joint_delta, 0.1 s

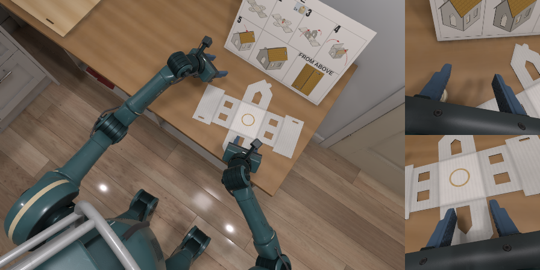R joints 46 29 -48 114 -154 86 45, 543 -101 827, 69 16 -70, 20 -98 -2, 53. L joints 60 11 -28 65 -146 70 0, 721 132 856, 66 -27 -70, -38 -93 0, 66. Torso joints 250. Base. Camera 251 -123 1765, 24 16 -96, 56 -83 0

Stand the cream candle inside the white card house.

L480524506542502514512500 B500500500
